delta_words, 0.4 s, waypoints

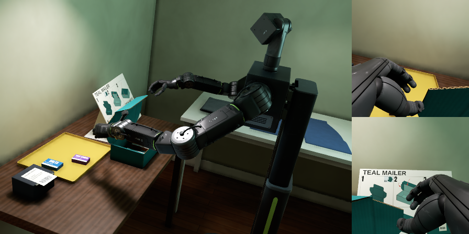R -36 643 1752, -58 71 -39, -75 -29 60, 29, tips 13 21 105, 18 67 106, 3 58 106, -10 58 103, -23 60 92. L -234 714 1377, -6 58 82, 100 2 6, 24, tips 13 -21 105, 18 -58 105, 3 -58 106, -10 -59 103, -23 -60 92. Base. Camera 913, 5 40 91, 99 -13 0

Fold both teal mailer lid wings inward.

R left 54 down 69 away 39 tipnear 19 cw 1 tipright 3 close 6t500500499i500491500m500500499r500499500l500500500 L left 1 down 1 tipaway 0 close 1t500500500l500500500 B500500500
